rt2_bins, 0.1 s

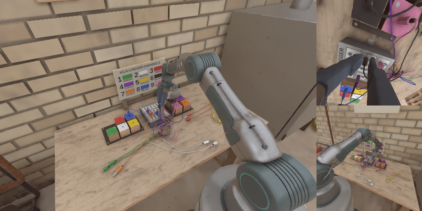R 723 -115 96, -5 25 -97, -100 0 5, 19. Base. Camera 45 324 760, 66 -40 -64, -54 -84 -3

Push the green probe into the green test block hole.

0 126 132 141 130 128 123 202 128 128 128
